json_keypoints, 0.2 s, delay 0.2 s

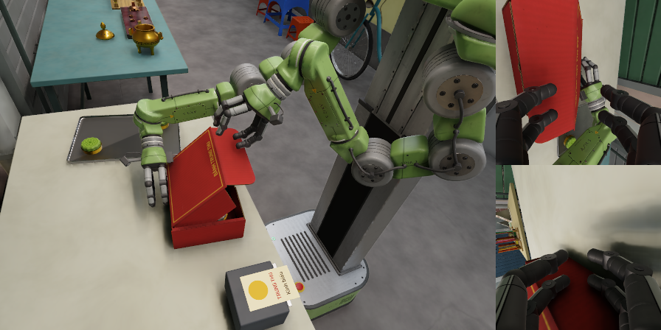R 642 -46 43, 11 81 -58, -8 -57 -82, 23, tips 18 -19 147, 18 19 147, -18 19 147, -18 -19 147. L 449 -27 254, 66 -9 -74, 73 -10 67, 53, tips 19 34 146, 18 -34 147, -18 -35 147, -18 35 147. Base. Camera 674 520 722, -33 -64 -69, -92 38 9
{"right": {"points": [629.1, -142.5, 112.6, 644.3, -33.4, 60.5, 640.7, -57.7, 25.8], "thumb": [18.2, -19.5, 146.6], "index": [18.4, 19.1, 146.9], "middle": [-18.4, 19.2, 146.8], "ring": [-18.4, -19.3, 146.9]}, "left": {"points": [369.6, -15.8, 342.6, 475.9, -30.9, 277.9, 422.7, -23.4, 229.3], "thumb": [18.5, 34.1, 146.3], "index": [18.4, -34.4, 147.0], "middle": [-18.4, -34.7, 146.9], "ring": [-18.4, 34.5, 146.6]}, "base": [0.0, 0.0, 0.000]}

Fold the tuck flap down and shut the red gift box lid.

{"right": {"points": [628.5, -142.2, 112.6, 644.0, -33.1, 60.6, 640.4, -57.5, 25.8], "thumb": [18.2, -19.8, 146.6], "index": [18.4, 19.1, 146.5], "middle": [-18.4, 19.1, 146.9], "ring": [-18.4, -20.1, 147.0]}, "left": {"points": [369.7, -15.6, 315.1, 476.2, -29.8, 250.4, 422.7, -22.7, 201.7], "thumb": [18.5, 35.0, 146.5], "index": [18.4, -34.5, 146.9], "middle": [-18.4, -35.1, 146.8], "ring": [-18.4, 34.8, 146.8]}, "base": [0.0, -0.1, 0.000]}
